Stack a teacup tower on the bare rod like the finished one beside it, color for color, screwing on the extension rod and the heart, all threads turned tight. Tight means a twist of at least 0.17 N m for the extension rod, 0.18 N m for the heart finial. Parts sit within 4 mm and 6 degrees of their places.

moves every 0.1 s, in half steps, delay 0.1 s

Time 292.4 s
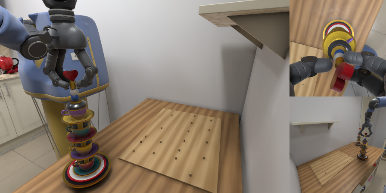C521 R446535366499600500400499506016t500480659i515518660m485518660e345431331

R499496507500402500500e494500501
R497498508500402500500
R495498506500402500500e491502498
R496498505500404500500e491502498
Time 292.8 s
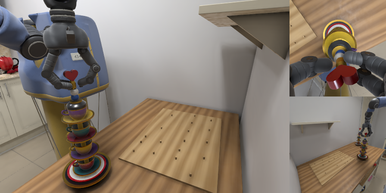C521 R446535367499600500422500437016t500480659i515518660m485518660e345430332

R496496505500404500500
R496496505500406500500e490504500
R496498505498406499500
R496498505498410499500e488504499
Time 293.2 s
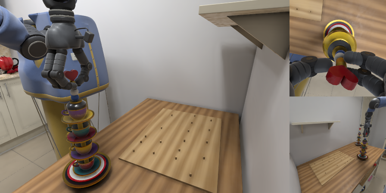C521 R445535367499600500483500402016t500480659i515518660m485518660e344430332

R498496503500422500500
R498496503500440500500t500505500i500495500m500495500
R498498503500468500500e491506498
R500498503500490500500t500505500i500495500m500499500
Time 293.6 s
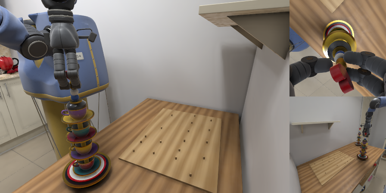C521 R445535367500600500534500406011t500482659i515516660m485516661e343430332

Rt500504500i500499500m500501499
Rt500503500
Rt500500499i500498499m500496499
Rt500501498i500495498m500493498
Rt500504496i500493497m500491497
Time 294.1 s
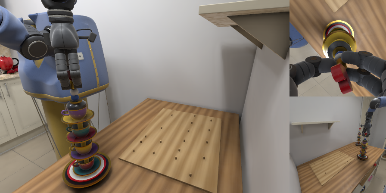C521 R445535367500600500536500407007t500486659i515514660m485516660e343429333

R499496504m500493497
Rt500506497m500493497
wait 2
R499496504500504500500
R499496504500524500500t500509495i500492496m500490496
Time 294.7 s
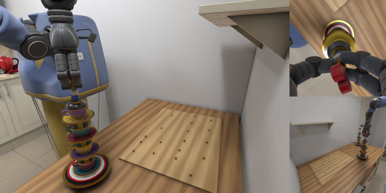C521 R445535367500600500535500406004t500487658i515512660m485514660e343429333

R501496506500550500500t500511493i500491495m500489494e498506496
R502496504500572500500t500510494m500490495
R505496504500586500500t500510494i500490495m500490495e499506494
R503496502500594500500t500511494
